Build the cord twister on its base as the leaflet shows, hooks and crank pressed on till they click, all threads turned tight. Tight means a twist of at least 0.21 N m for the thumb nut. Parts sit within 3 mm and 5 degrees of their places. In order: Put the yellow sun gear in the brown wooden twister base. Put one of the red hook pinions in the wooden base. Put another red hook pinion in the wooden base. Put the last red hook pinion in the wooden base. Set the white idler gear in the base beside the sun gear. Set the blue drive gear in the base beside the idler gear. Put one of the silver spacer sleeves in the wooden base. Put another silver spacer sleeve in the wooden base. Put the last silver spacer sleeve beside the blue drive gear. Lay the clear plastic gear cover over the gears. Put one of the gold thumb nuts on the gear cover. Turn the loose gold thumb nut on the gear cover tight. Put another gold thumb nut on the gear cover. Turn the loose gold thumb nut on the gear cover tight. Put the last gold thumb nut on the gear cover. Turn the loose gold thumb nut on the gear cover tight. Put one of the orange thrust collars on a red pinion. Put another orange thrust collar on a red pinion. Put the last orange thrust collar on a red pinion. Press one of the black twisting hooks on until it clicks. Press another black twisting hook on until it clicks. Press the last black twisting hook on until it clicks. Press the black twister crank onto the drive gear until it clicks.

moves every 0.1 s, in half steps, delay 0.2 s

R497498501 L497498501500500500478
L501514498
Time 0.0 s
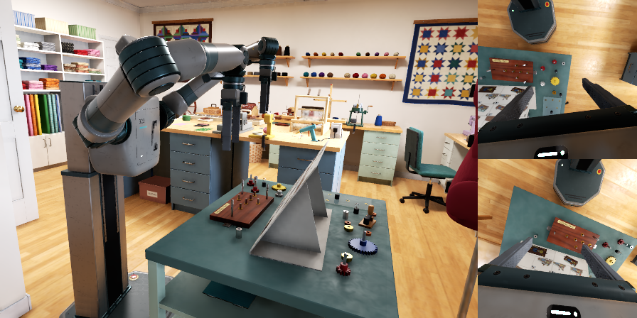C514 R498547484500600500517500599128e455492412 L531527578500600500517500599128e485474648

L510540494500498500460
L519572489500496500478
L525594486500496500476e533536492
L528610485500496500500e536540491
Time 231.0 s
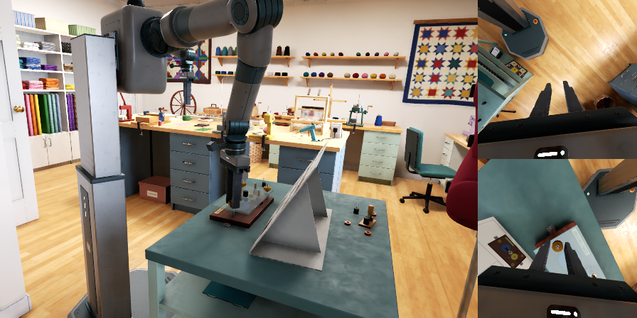C514 R501596481500600500447500585037e510456437 L429529678500600500453500588031e358435716

R498498499500374500500e500502500
R498498499500412500500
hold
hold
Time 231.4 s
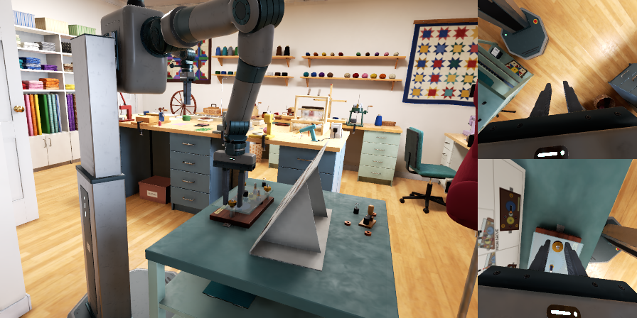C514 R501596480499600500402499522037e511456437 L429529678500600500453500588031e358435716

R496498500501498498463
hold
hold
hold
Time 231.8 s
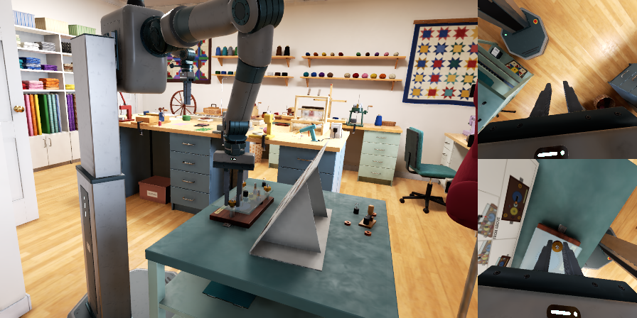C514 R501596480500600500401500511026e510456437 L429529678500600500453500588031e358435716

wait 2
R500498500498546499500
R500498500500592500500
R500498500500624500500
R500498500500632500500
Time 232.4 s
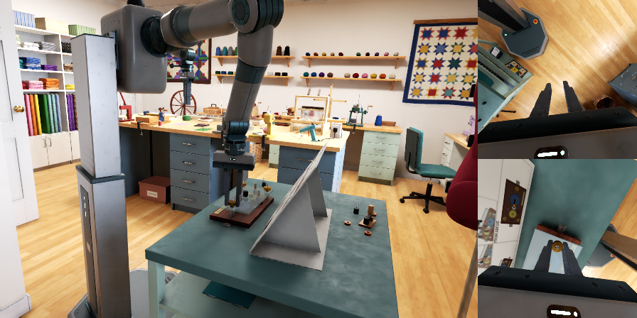C514 R501596480500600500403500525025e510456437 L429529678500600500453500588031e358435716

R500498500500632500500
R500498500500632500500
R500498500500632500500
R500498500500634500500
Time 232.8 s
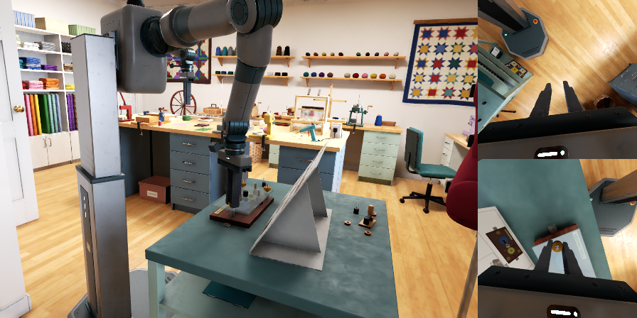C514 R501596480500600500451500587025e510456437 L429529678500600500453500588031e358435716

R500498500500634500500
R500498500500634500500
R500498500500632500500
R500498500500632500500
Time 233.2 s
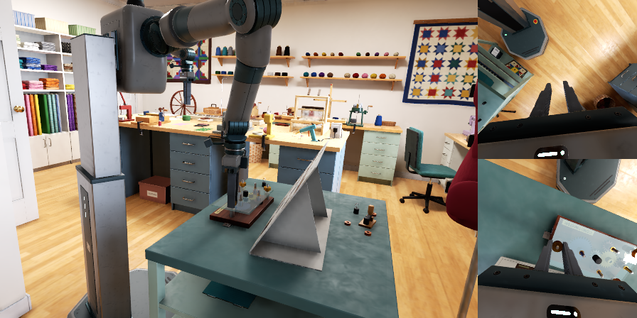C514 R501596480500600500530500595025e509457436 L429529678500600500453500588031e358435716

R500498500500634500500
R500498500500634500500e491504491
R500498500500634500500
R500498500500632500500
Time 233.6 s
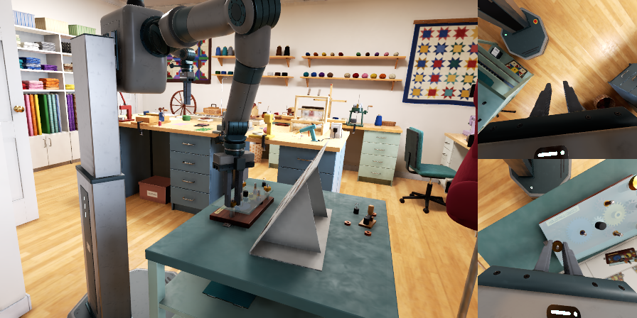C514 R501596480500600500590500543025e509457436 L429529678500600500453500588031e358435716

R500498500500632500500
R500498500500634500500
R500498500500634500500
R500498500500634500500
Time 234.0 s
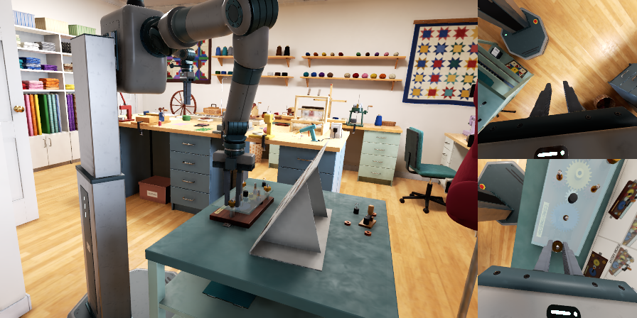C514 R501596480500600500593500464025e507458435 L429529678500600500453500588031e358435716

R500498500500632500500
R500498500500632500500
R500498500500634500500
R500498500500634500500
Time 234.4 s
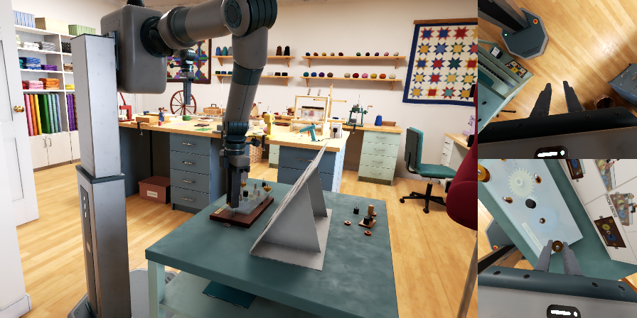C514 R501596480500600500537500407025e507458434 L429529678500600500453500588031e358435716

R500498500500634500500
R500498500500632500500e491506491
R500498500500632500500
R500498500500626500500
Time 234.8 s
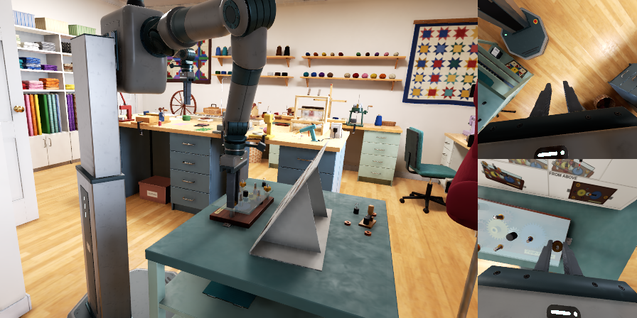C514 R501596480500600500457500410025e506458433 L429529678500600500453500588031e358435716

R498498499500588500500
R498498499498544499512
hold
hold
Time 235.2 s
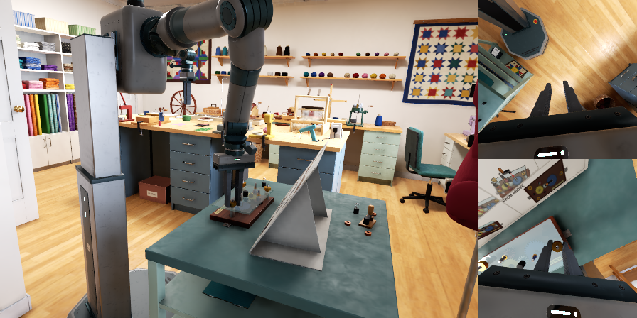C514 R501596480500600500411500455025e504459432 L429529678500600500453500588031e358435716

R497498501500500500500
R497498501500494500500
R497498501500456500500
R498498499500414500500
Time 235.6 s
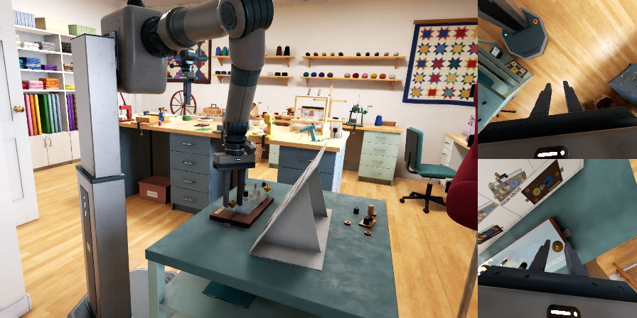C514 R501596480500600499409500458037e504459432 L429529678500600500453500588031e358435716

R498500499502386501500
R498500499502376501500
R498498499500374500500
R497498501501372498500
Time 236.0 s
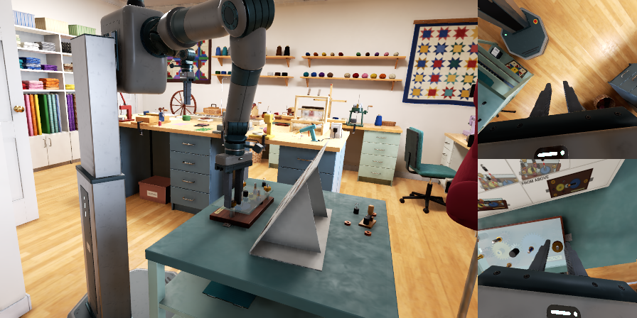C514 R501596480500600500441500419037e505459433 L429529678500600500453500588031e358435716

R497498501501372498500
R497498501500372500500
R497498501500372500500
R497498501500372500500
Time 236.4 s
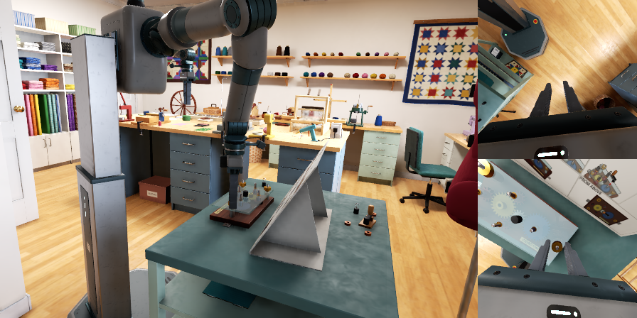C514 R501596480500600500516500401037e506458434 L429529678500600500453500588031e358435716

R498498499500372500500
R498498499500374500500
R498500499500374500500
R498500499500374500500
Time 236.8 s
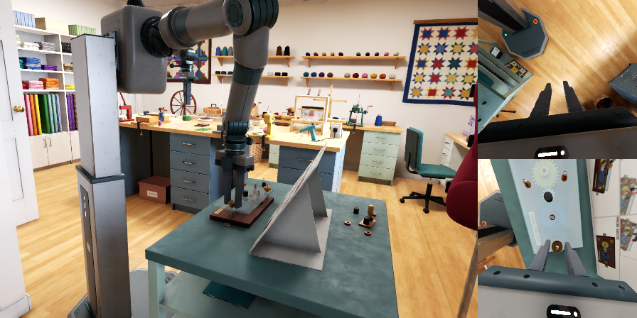C514 R501596480500600500581500442037e507458435 L429529678500600500453500588031e358435716

R498498499500372500500
R496498498500372500500e500502500
R496498500500372500500
R497498501500372500500
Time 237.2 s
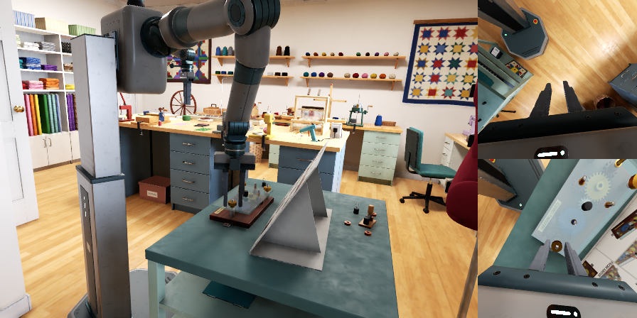C514 R501596480500600500599500516037e508457435 L429529678500600500453500588031e358435716

R497498501500372500500
R498498499500374500500
R498498499500374500500
R498498499500372500500
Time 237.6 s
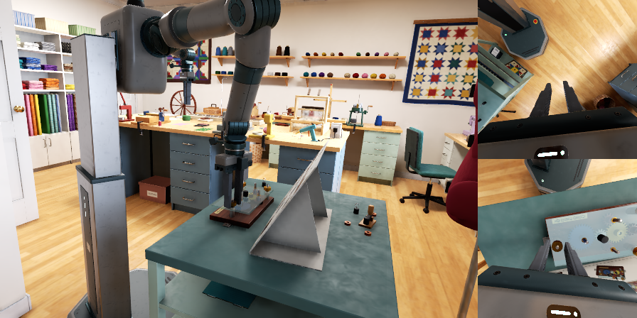C514 R501596480500600500558500581037e508457435 L429529678500600500453500588031e358435716

R498498499500372500500
R498498499500372500500
R497498501500374500500
R497500501500374500500
